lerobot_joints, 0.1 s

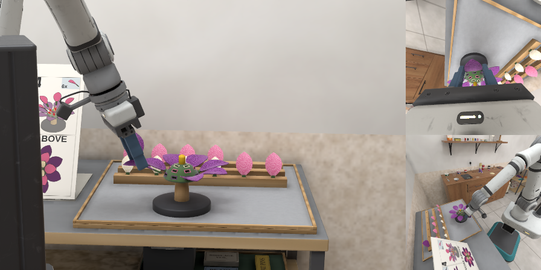R joints 31 15 115 -29 40 -100, 448 -316 118, 2 -38 -92, 100 1 1, 42. Torso joints 411. Camera -757 -1 464, 91 -34 -23, -34 -94 1
{"j1.pos": 31.0, "j2.pos": 15.4, "j3.pos": 115.2, "j4.pos": -29.5, "j5.pos": 40.4, "j6.pos": -100.2, "grip.pos": 38, "t1.pos": 411.0}

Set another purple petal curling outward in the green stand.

{"j1.pos": 31.3, "j2.pos": 15.9, "j3.pos": 114.9, "j4.pos": -29.5, "j5.pos": 40.2, "j6.pos": -100.4, "grip.pos": 35, "t1.pos": 411.0}
